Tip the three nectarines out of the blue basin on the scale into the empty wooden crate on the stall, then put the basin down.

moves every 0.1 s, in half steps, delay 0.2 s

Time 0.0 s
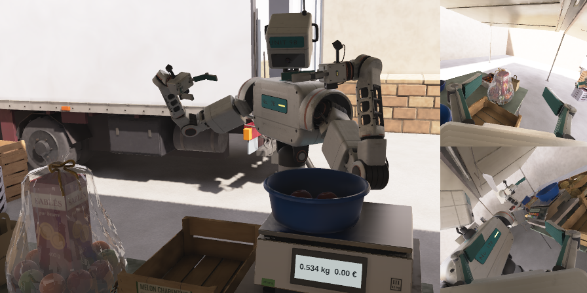C513 R489556752573507432436542435144e466614847 L556536633401507493493505600144e620612613

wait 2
L496498501
L492498502501500498500
L487496504501500496500
L481494506500500494500
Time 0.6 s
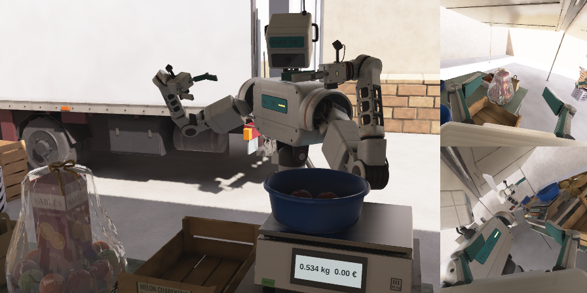C513 R489556752573507432436542435144e466614847 L556536633401507493493505600144e620612613

L474492505502498491500
L468492505501498489500e511458488
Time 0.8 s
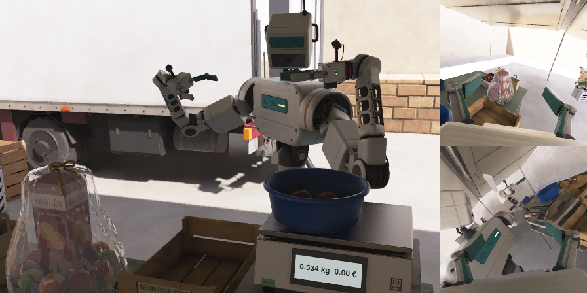C513 R489556752573507432436542435144e466614847 L555536633401509493493505600144e621610612

L462492507503496489500e509454487
L458492506504496486500e511446487
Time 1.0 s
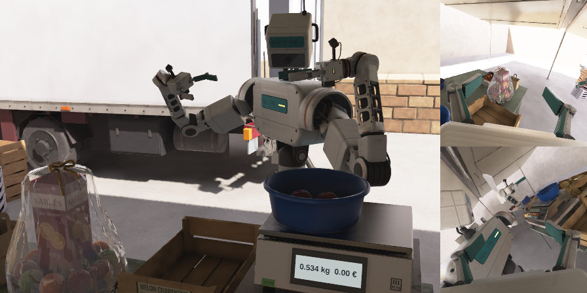C513 R489556752573507432436542435144e466614847 L553535634401511492493505600144e622607611

L455496503506492486500e520438490
L453498497506490484500e524434491
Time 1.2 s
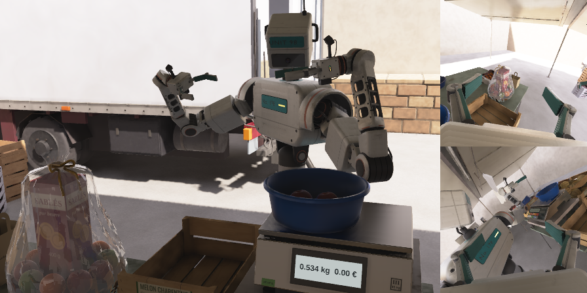C513 R489556752573507432436542435144e466614847 L550535634401515491492504600144e623602610

L452504493505488482500e529434494
L452508485507484481500e535426498
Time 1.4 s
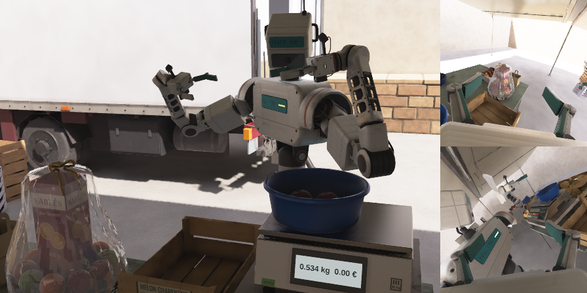C513 R489557752573507432436542435144e466614847 L546534634402520490490503599144e625597609

L454514476509480481500e538424502
L457520467512476482500e543424506
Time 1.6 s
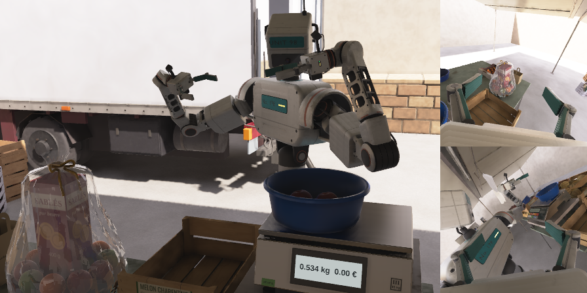C513 R489556752573507432436542435144e466614847 L542534634404525487487502599144e628591609

L465526456512472482500e548428513
L471532444513468482500
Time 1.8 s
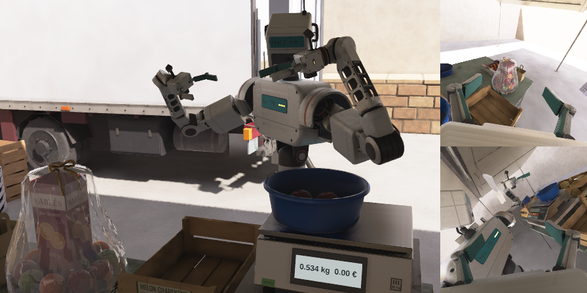C513 R489557752573507432436542435144e466614847 L538536632407531482481501598144e631584609

L482538430514464484500e556426521
L493542419515460485500e560432529
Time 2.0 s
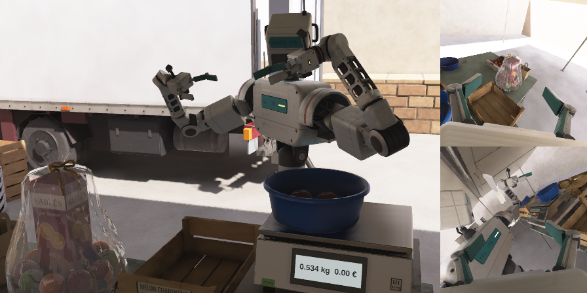C513 R489556752573507432436542435144e466614847 L535538628410537476473498596144e636578611

L508546406515456487500e564440534
L524548395516452489500e570442540
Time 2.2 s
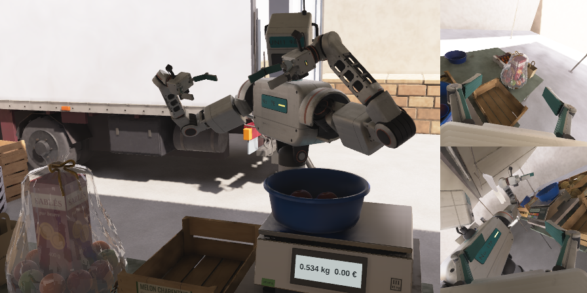C513 R489557752573507432436542435144e466614847 L533541623415542468463496593144e641572613

L542552386519450493500e570446547
L559554381519446494500e575452551
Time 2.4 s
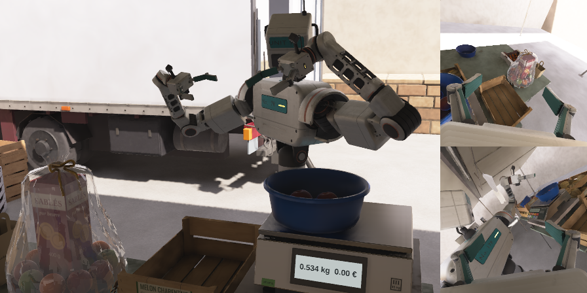C513 R489557752573507432436542435144e466614847 L534545615421547460452494588144e646567616

L575556378518446497500e575456558
L590560378518444499500e573462560
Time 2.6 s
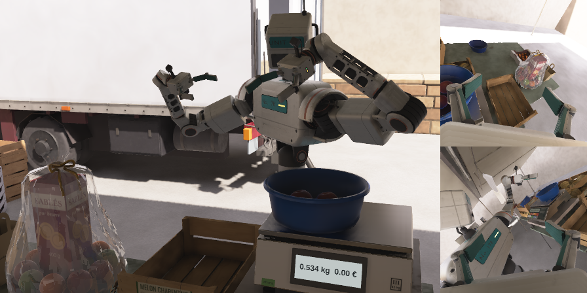C513 R489556752573507432436542435144e466614847 L537549606428551452440491580144e652563620

L606560382519444501500e572470563
L616562388518444503500e568478562
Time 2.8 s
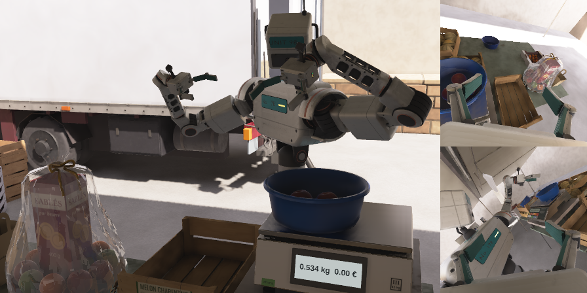C513 R489557752573507432436542435144e466614847 L543553596437554445429487569144e658560624

L624562396518446503500e566484562
L629562405516448506500e562488563
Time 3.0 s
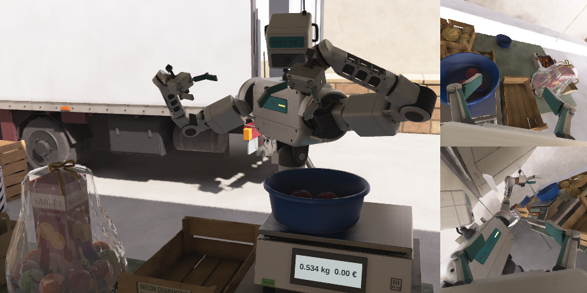C513 R489557752573507432436542435144e466614847 L551558586445557439419483556144e664558629

L630562417516452506500
L628562430514454506500
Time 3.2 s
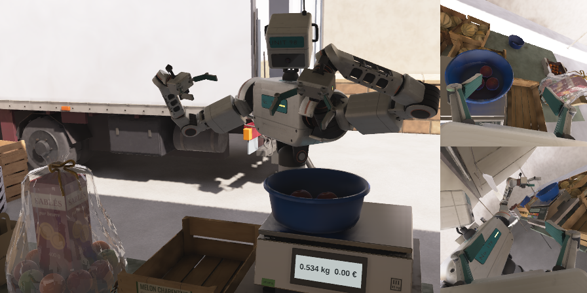C513 R489556752573507432436542435144e466614847 L561563578454560434412480543144e669557635

L622558440514458506500
L613556451512462507500
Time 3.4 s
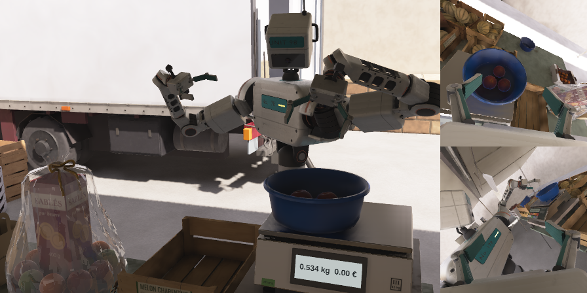C513 R489557752573507432436542435144e466614847 L571569571462562431408476530144e674557639

L603550460510466507500
L591546470510470505500
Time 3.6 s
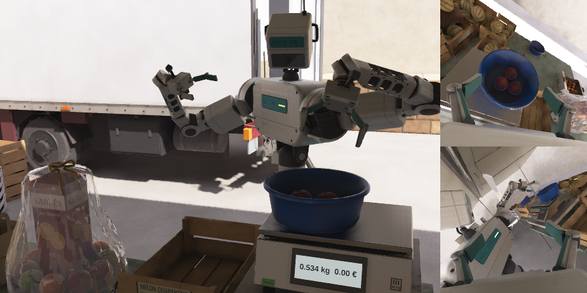C513 R489556752573507432436542435144e466614847 L581573566468564430405473518144e677558643

L575538478507476504500
L558530485507482502500
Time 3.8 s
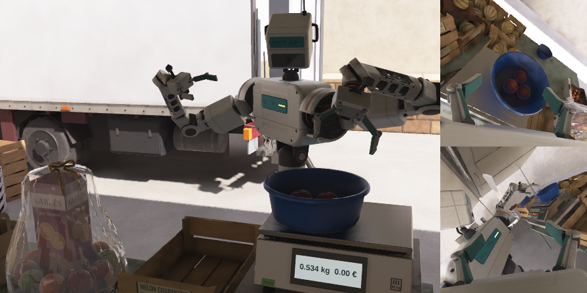C513 R489556752573507432436542435144e466614847 L590577563473565429405470508144e680559647

L541522490505486503500
L526514495
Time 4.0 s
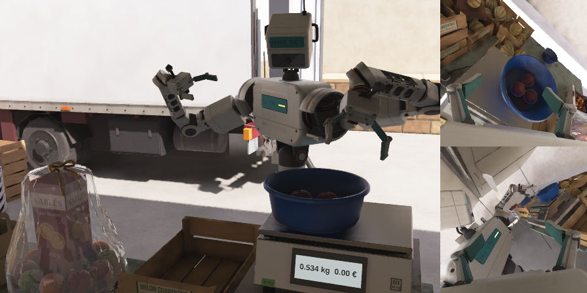C513 R489556752573507432436542435144e466614847 L596580561477566429405469502144e681559649

hold
hold
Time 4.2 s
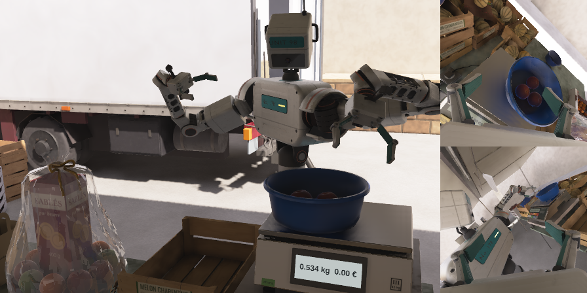C513 R489556752573507432436542435144e466614847 L599582560479567429405468498144e682560650

hold
hold
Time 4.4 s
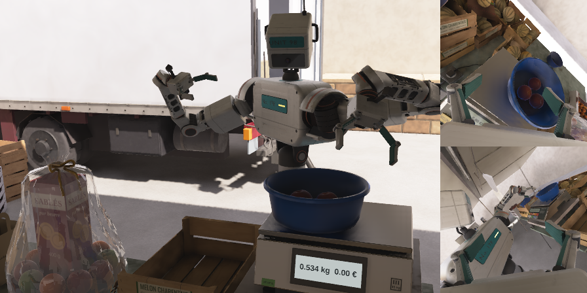C513 R489556752573507432436542435144e466614847 L600583560480567429405468497144e682560650

L493522496500500500460
L484546488499500498460
L477568471499500498460
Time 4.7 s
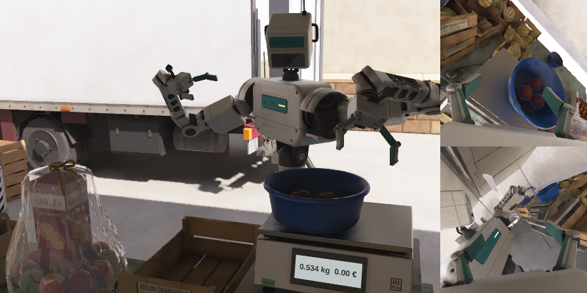C513 R489556752573507432436542435144e466614847 L600583560480567429405468496144e682560650

L475578451
L479578440500498500460
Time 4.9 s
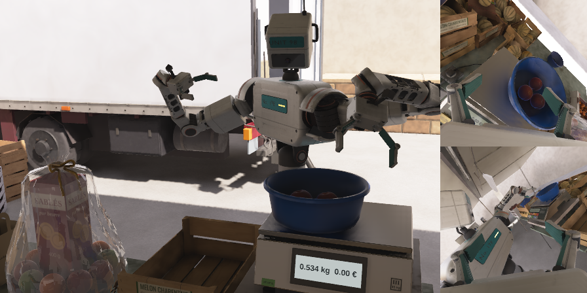C513 R489556752573507432436542435144e466614847 L599587559480567429405468496137e681561648

L482572437500498500460
L484558444500500500460
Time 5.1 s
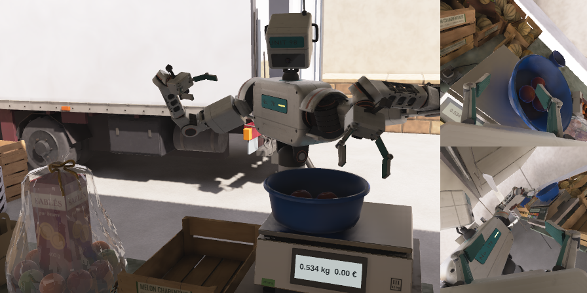C513 R489557752573507432436542435144e466614847 L597593555481568429405469496104e679562645

L487544454500500500465
L492528471
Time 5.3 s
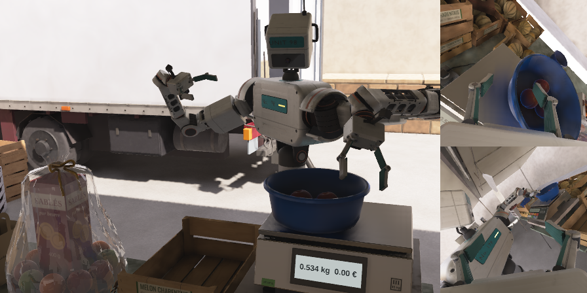C513 R489556752573507432436542435144e466614847 L595599550481568429405469496081e677564642

hold
hold
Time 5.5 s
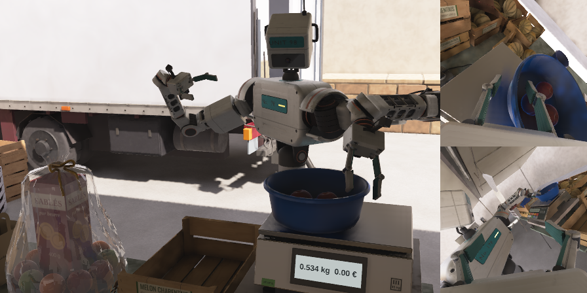C513 R489557752573507432436542435144e466614847 L594603546481568429405469496063e676565640

L500500500498500501460
L500500500500500500460
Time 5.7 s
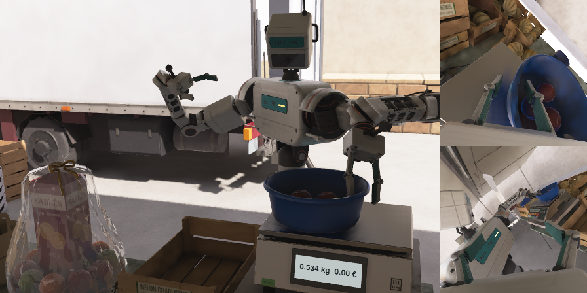C513 R489556752573507432436542435144e466614847 L594604545481568429405469496058e676565639

L500500500500500500460
L500500500500500500481
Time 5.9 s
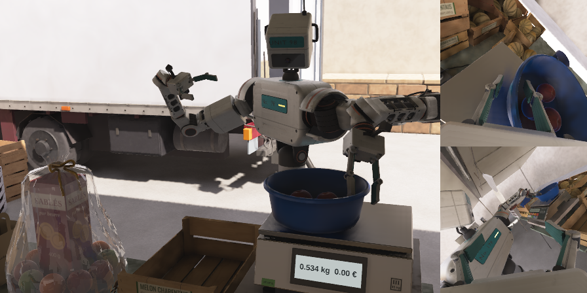C513 R489556752573507432436542435144e466614847 L594604545481567429405469496032e676565639

hold
hold
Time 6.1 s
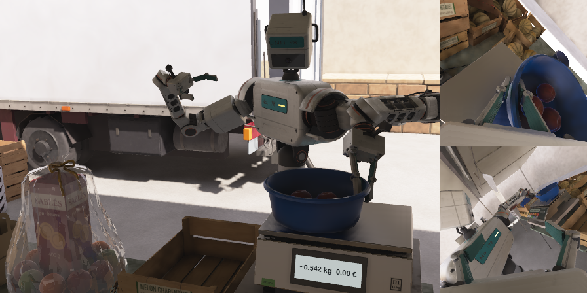C513 R489557752573507432436542435144e466614847 L594604545481568429405469496018e676565639

hold
hold
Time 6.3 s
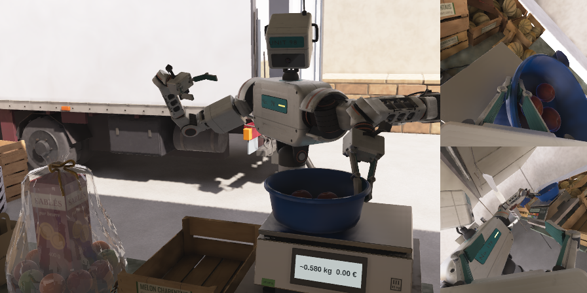C513 R489557752573507432436542435144e466614847 L594604545481567429405469496010e676565639

hold
hold
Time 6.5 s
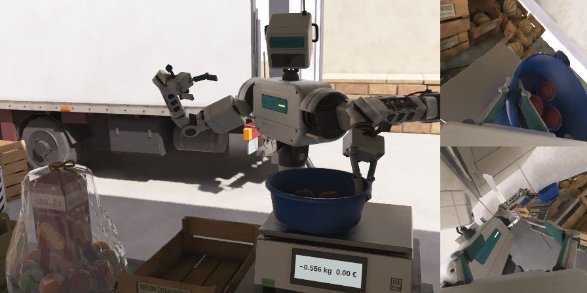C513 R489556752573507432436542435144e466614847 L594604545482568429405470496009e675565639

L501480496501504504500
L500458492501508502500
